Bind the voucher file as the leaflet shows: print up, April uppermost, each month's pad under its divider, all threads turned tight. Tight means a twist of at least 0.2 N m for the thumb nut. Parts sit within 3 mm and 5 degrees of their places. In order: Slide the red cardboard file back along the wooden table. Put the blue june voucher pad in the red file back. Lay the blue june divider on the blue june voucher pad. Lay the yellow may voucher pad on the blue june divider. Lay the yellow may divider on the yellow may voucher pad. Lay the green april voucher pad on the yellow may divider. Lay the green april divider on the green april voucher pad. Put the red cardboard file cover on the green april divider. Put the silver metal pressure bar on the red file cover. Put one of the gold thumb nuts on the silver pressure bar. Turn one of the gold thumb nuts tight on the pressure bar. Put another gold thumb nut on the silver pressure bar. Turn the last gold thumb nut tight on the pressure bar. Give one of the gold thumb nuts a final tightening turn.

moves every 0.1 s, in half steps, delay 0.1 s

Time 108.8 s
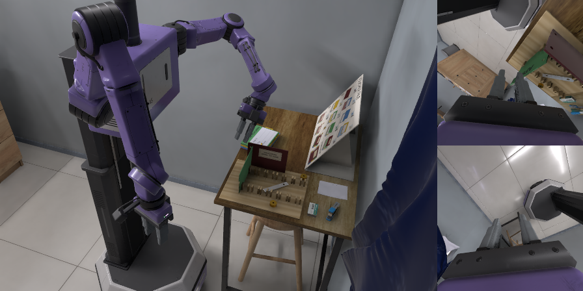C538 R465698411500600500423500564040e445563431 L527703527464585460593536494024e519630624

L538512488544544442500e555474414
L535514489539536448500e545476420
L530520491531530458500e536484428
L519528494521520473500e525498445
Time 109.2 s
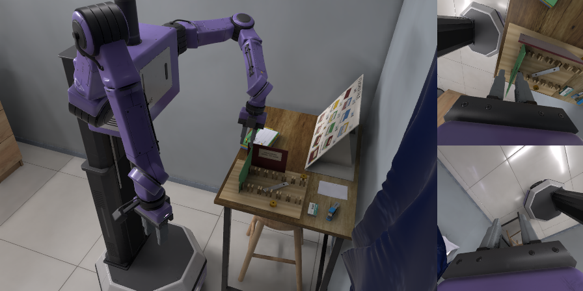C538 R464698411500600500423500564040e446563431 L533706526487599490596510475024e528625610

L511532497
L504524500506504494500
hold
hold
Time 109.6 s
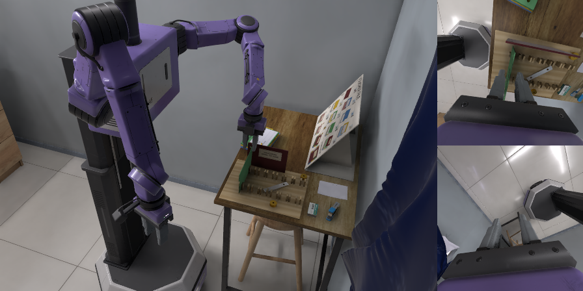C538 R465698411500600500423500564040e445563431 L535710525499600500595501467024e531625603

hold
hold
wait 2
L500512500
L502526501501500503500
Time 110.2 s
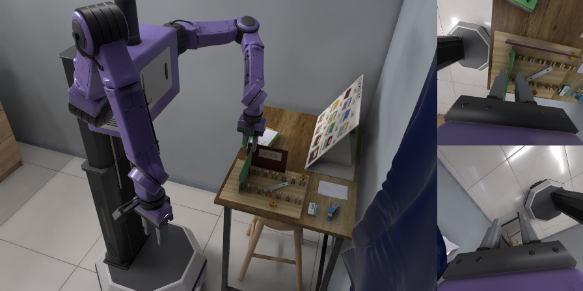C538 R465698411500600500423500564040e445563431 L535711525499600500595501467024e531626603

L502538501
L501544503
L499538502
L499530502
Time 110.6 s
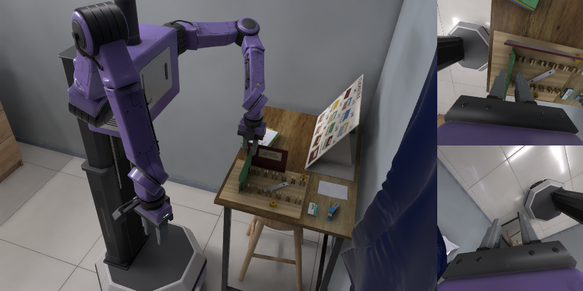C538 R464698411500600500423500564040e445563431 L535715525498600501595502467024e531628602

L499520502
L500510500
hold
hold
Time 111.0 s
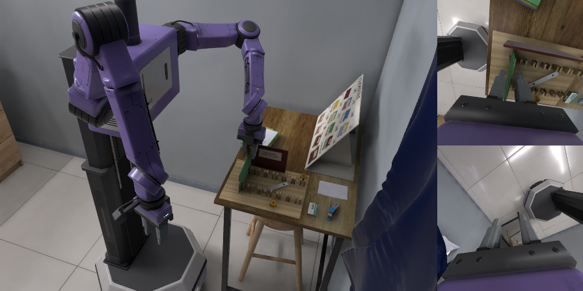C538 R464698411500600500423500564040e445563431 L535720525498600501595502467024e532629601

hold
L500500500500502500476
hold
hold
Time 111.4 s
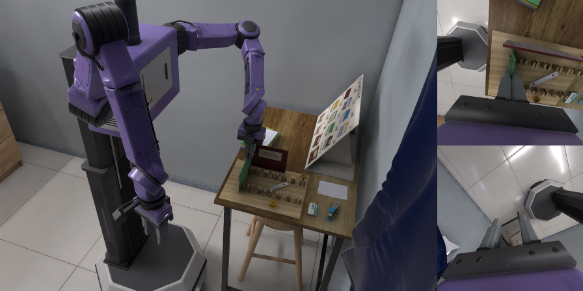C538 R465698411500600500423500564040e445563431 L535720525498600501594502467006e532629601

hold
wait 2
L500480500e497498510
L500458500
L500424500
